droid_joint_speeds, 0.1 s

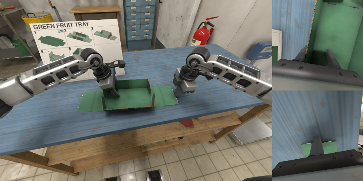R joints 55 55 -58 107 -112 92 -46, 445 -260 16, 11 2 -99, -99 -1 -11, 0. L joints 71 26 -77 87 -105 73 -36, 506 36 21, 14 -31 -94, -99 5 -16, 60. Torso joints 358. Base. Head -7 47. Camera 118 -11 412, 68 -9 -73, -13 -99 0

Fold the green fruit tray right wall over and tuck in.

[-0.26, 0.37, 0.26, 0.40, 0.03, -0.62, 0.26, 1.00, 0.00, 0.00, 0.00, -0.01, 0.00, 0.00, 0.00, 0.46, 0.001, 0.000, 0.000, 0.00, 0.00, 0.00]
